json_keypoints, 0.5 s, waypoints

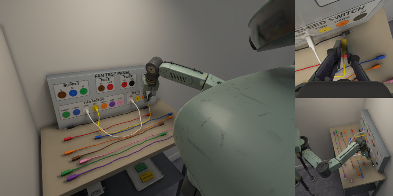R 801 -179 106, 36 -12 -92, -32 -95 0, 12. Base. Camera 122 272 529, 74 -49 -46, -52 -85 7
{"arm": {"points": [757.3, -164.2, 217.0, 805.9, -163.9, 106.1, 795.5, -194.3, 106.1]}, "base": [0.0, 0.0, 0.000]}

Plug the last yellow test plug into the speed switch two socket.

{"arm": {"points": [771.2, -151.8, 208.8, 817.2, -140.5, 98.0, 817.8, -160.8, 98.1]}, "base": [0.1, 0.0, 0.000]}
